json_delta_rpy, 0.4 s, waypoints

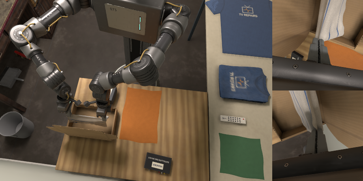R 636 -198 217, 39 6 -92, 91 15 40, 2. L 602 6 217, 39 7 -92, -90 -15 -40, 2. Base. Camera 815 256 1295, -37 -11 -92, -29 96 1

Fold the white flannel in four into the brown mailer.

{"right": {"position": {"x": 39.3, "y": 7.9, "z": -53.9}, "rotation": {"roll": 2.7, "pitch": -15.9, "yaw": 0.1}, "grip": 0.00}, "left": {"position": {"x": 38.8, "y": 8.8, "z": -53.4}, "rotation": {"roll": 2.9, "pitch": -15.6, "yaw": -0.4}, "grip": 0.00}, "base": {"forward": -0.3, "left": 0.0, "turn_left": 0.0}}
